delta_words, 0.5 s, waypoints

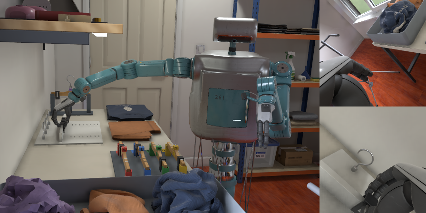R -480 482 1727, 0 100 -1, -98 0 -21, 17, tips 15 32 124, 24 63 125, 6 63 125. L 397 385 1265, 0 100 0, 17 0 98, 96, tips 15 12 123, 21 -106 124, 4 -106 125. Base. Camera 548, 1 21 98, 100 -4 0

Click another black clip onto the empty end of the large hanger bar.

R right 12 up 96 near 44 close 15t501509498i499496499m500496499 L right 0 B500500500
